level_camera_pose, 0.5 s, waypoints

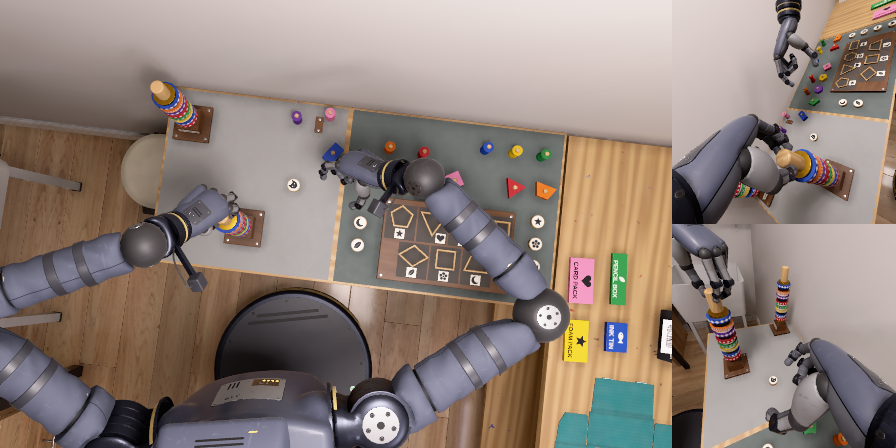R 6 1204 153, -36 87 -35, -69 0 72, 45, tips 14 5 121, 15 89 123, 7 43 74, -10 40 66, -21 39 59. L -223 1158 94, 0 100 0, -74 0 -68, 19, tips 16 -30 124, 24 -65 125, 5 -64 125, -10 -42 57, -22 -41 51. Base. Camera 1458, 0 100 7, 100 0 0
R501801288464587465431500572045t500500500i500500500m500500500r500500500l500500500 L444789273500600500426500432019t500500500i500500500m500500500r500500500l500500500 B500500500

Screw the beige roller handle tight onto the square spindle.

R502801288 L444789274500600500400500507004t500474490i498514495m500514494r500498499l500500499
